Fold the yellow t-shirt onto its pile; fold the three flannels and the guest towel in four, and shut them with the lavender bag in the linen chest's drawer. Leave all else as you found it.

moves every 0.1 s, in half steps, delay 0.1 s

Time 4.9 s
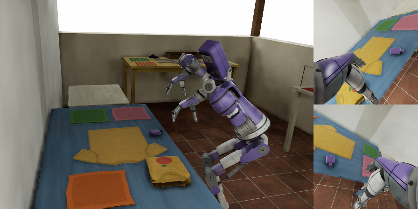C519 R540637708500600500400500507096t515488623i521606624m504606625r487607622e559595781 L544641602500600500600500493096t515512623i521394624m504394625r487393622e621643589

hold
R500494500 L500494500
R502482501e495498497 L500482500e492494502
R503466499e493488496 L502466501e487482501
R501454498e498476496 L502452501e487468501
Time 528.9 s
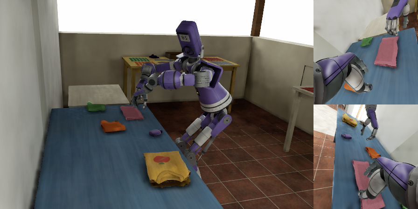C519 R481664760499600499464498407048t515515624i521579625m504578626r487579621e499630856 L480656689501600500586500449036t514479624i521428625m504428626r487427621e570598656

R494508455501476498500 L497500486500504500500
R492510451501474498500 L497500483500506500500
R491512448502472501500 L496500481499506502500
R490514450502472501500 L496500481499508502500
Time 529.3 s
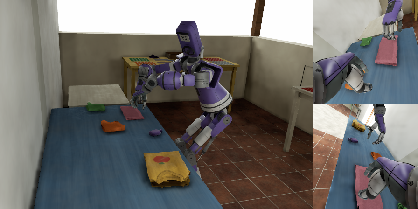C519 R480665751500600499479500402048t515515624i521579625m504578626r487579621e496630849 L480656687500600500584500446036t514479624i521428625m504428626r487427621e570599656

R490516450500474500500 L496498478500508500500
R488520449500474500500e488502446 L496500478500508500500
R488522449500472500500 L494500477500508500500
R488522449499472502500 L493500474500508500500e493500503
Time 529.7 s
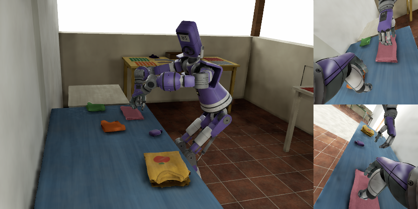C519 R477670739500600500502500400048t515515624i521579625m504578626r487579621e493631834 L479656681500600500581500441036t514479624i521428625m504428626r487427621e569601656

R486530445499470502500 L493500467500510500500e489500502
R485540447500472500500 L494500465500512500500e486502503
R488546461500478500500 L494500472500512500500
R493548478499484502500 L496500485500510500500
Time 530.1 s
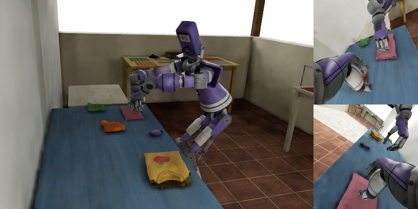C519 R474678728500600500522500402048t515515624i521579625m504578626r487579621e493634819 L477656675500600500575500434036t514479624i521428625m504428626r487427621e566601657

R497544493499492502500 L498500496500508500500
R500536500
R500520500500500500500 L500500500500502500500
hold
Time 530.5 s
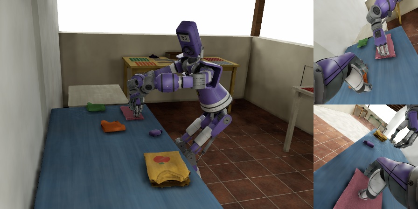C519 R474685728500600500526500403048t515515624i521579625m504578626r487579621e495637817 L477656674500600500573500431036t514479624i521428625m504428626r487427621e565602657

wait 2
R499502502
R500506500
R500508500
R500508500
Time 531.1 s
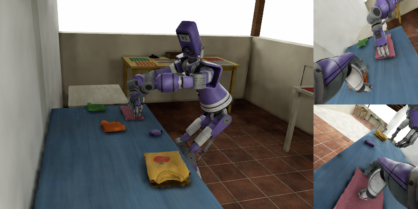C519 R474686728500600500526500403048t515515624i521579625m504578626r487579621e495638817 L477656674500600500573500431036t514479624i521428625m504428626r487427621e565602657

R500510500
R500512500
R500510500
R500510500
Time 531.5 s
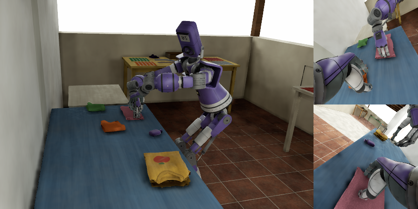C519 R474687727500600500525500403048t515515624i521578625m504578625r487579621e495638817 L477656674500600500573500431036t514479624i521428625m504428626r487427621e565602657

hold
R499510502
Rm500501500
Rt500502500
Rt500502501
Rm500502501
R501512503t500506500i500498500m500499500r500496500
R499512504t501517497i500491499m500496500r500494500
Rt502530492i500484497m500492498
R498510506t503535489i499480496m500489498r500495500
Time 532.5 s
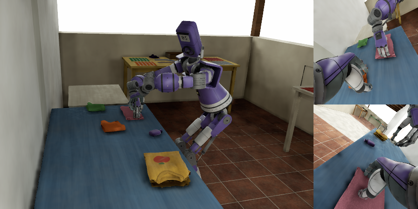C519 R474687728500600500525500403037t515522624i521574625m504576625r487575622e495639817 L477656674500600500573500431036t514479624i521428625m504428626r487427621e565602657

Rt502525491i499483496m500490498r500494500
R498508506t501508498i500491498m500494500r500493500 L500500500
R498510506t501504500i500492499r500496500
R499510509t500495502i500498500m500500501r500501500
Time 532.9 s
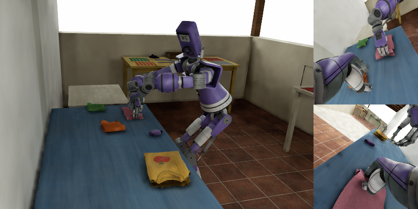C519 R474687728500600499526499403010t516541619i521565624m504567623r487567622e495639818 L477656674500600500573500431036t514479624i521428625m504428626r487427621e565602657

R499510509t499487504i500503501m500502502
R499512509t499485504i500505501m500503502
R499512509t499487504i500503502m500500502r500499500
R499514509t499489503i501502502r500499500
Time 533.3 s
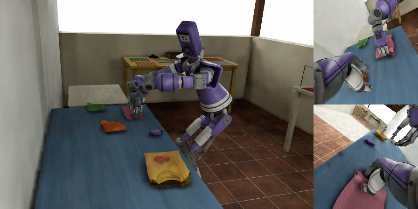C519 R473687729500600499525499403021t515531623i521566624m504568625r487569622e495639819 L477656674500600500573500431036t514479624i521428625m504428626r487427621e565602657

R499514509t500495502i500502501m500500501r500496500
R498514511t501512497i500494498m500496498r500494500
R498514511t502525491i500487495m500492497
R498514511t504533485i500481493m500489496
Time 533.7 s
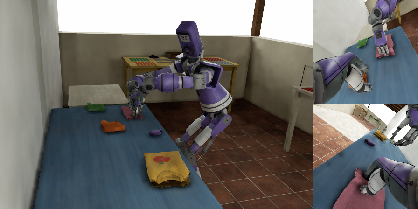C519 R473687730500600499525499403018t515533623i521565625m504567624r487564622e495639820 L477656674500600500573500431036t514479624i521428625m504428626r487427621e565602657

Rt503525489
R500510507r500499500
R500510507i499485495r500499500
R500512507t505522489i499484495m500492498r500498500
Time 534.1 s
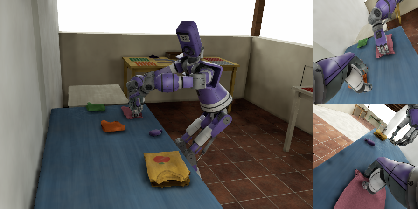C519 R473687731500600499525499403006t514542621i521562624m504564623r487562621e495639820 L477656674500600500573500431036t514479624i521428625m504428626r487427621e565602657

R499512509r500498500
Rt505523489i499483494m500491498r500497500
R499512509i499482494
R498512511
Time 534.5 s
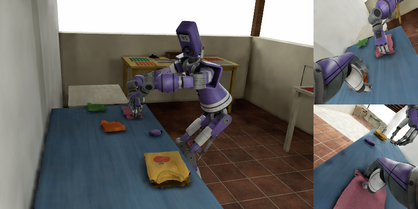C519 R473687731500600499526499403006t513542621i521562624m504563624r487560622e495639821 L477656674500600500573500431036t514479624i521428625m504428626r487427621e565602657

R498514511t505524488m501490497r500498500
R498514511i499482493r500498500
Rt506525488
R499512509
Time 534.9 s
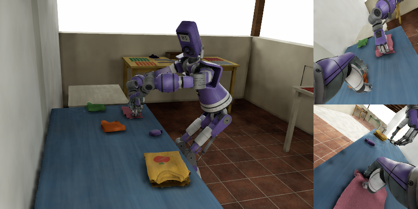C519 R472687732500600498526499403005t513542621i522561625m505562624r487559622e495639821 L477656674500600500573500431036t514479624i521428625m504428626r487427621e565602657

Ri498482493m500490497r500498500
Ri498481493
hold
Rt506526487m500490496
Rm500489496r500498499
Ri499481492
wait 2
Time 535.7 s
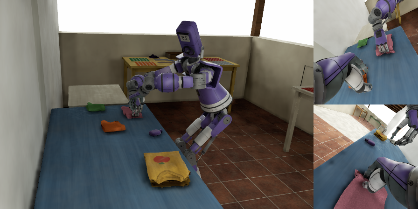C519 R473687732500600499526499403005t512541622i520561625m503562625r487557622e495639822 L477656674500600500573500431036t514479624i521428625m504428626r487427621e565602657

R498504506
R498496506501500498500
R498488506i500480492
R498482506497500498500
R498478506494500498500
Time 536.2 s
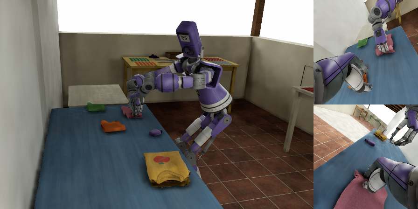C519 R472685733501600499526499403004t512541622i520560625m503561625r487557622e495639823 L477656674500600500573500431036t514479624i521428625m504428626r487427621e565602657

R497478508492500497500t506527486r500498500
R497480512492502497500
R496480514491500496500
R494482516489500498500
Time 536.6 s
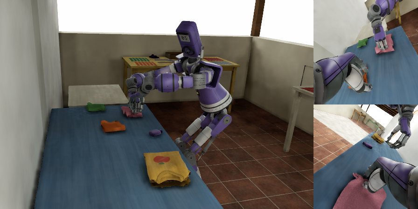C519 R472681735502600494525493403004t512541622i520560625m503561625r487557622e495639826 L477656674500600500573500431036t514479624i521428625m504428626r487427621e565602657

R493486517489500498500
R497490515491500496500r501498499
R498494511492500497500
R498496506
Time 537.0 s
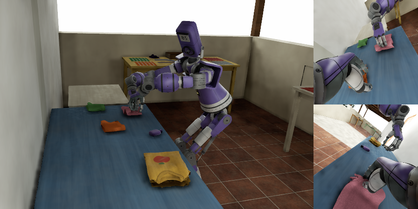C519 R471678738504599486525486404004t512542622i520560625m503561625r487557622e495640831 L477656674500600500573500431036t514479624i521428625m504428626r487427621e565602657

R499498502498500499500
R500500500
hold
hold
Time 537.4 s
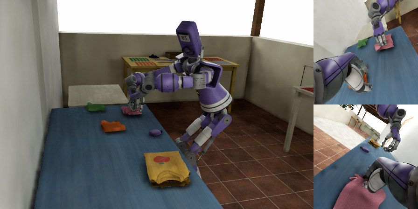C519 R471678738505599484525484405004t512542622i520560625m503561625r487557622e496640832 L477656674500600500573500431036t514479624i521428625m504428626r487427621e565602657

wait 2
R499498504497500501500 L499500504
R499496509 L498500511
R497494515494500498500 L495500518
R495494518492500497500 L493502524
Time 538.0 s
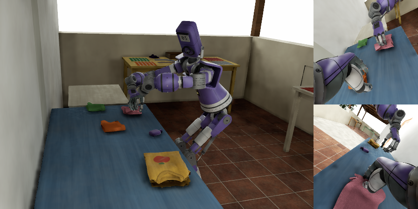C519 R471677740505598483525482405004t512542622i520560625m503562625r487557622e496640833 L477656676500600500573500431036t514479624i521428625m504428626r487427621e565601657

R493494524489500498500 L493502529
R494494527489500498500 L493502532
R494496527489500498500 L492500531
R493500529489500498500 L492500531
